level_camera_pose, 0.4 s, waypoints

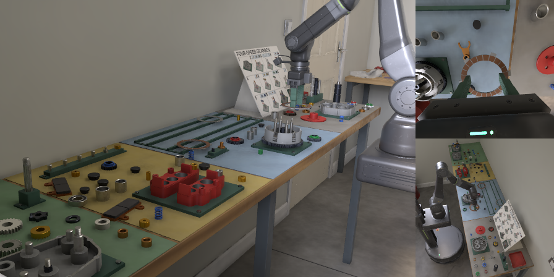R 335 325 1648, 0 100 1, 48 -1 88, 64. Base. Camera 1283, 1 27 96, 100 -3 0
R584581662500600501548499588064 B500500500

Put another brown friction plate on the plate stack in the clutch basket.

R575578639500600500556500583070
